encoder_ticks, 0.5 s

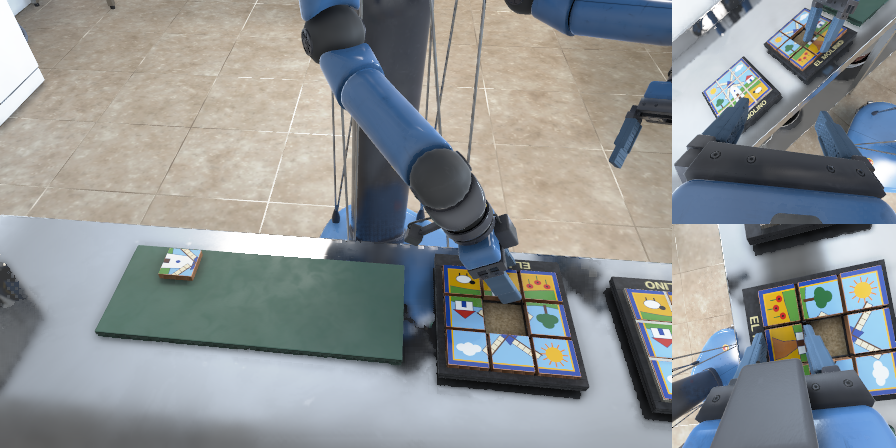R joints -10 6 81 30 -71 -64, 513 -32 39, 21 51 -83, 93 -37 0, 54. L joints 25 -10 113 47 -87 81, 452 212 154, 50 -57 -66, -87 -33 -37, 94. Torso joints 790. Base. Camera 890 -389 642, -67 17 -73, 26 97 -1
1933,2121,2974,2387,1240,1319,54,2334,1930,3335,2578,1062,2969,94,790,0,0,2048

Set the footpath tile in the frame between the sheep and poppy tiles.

1933,2120,2973,2388,1241,1318,69,2334,1930,3335,2578,1062,2969,94,790,0,0,2048
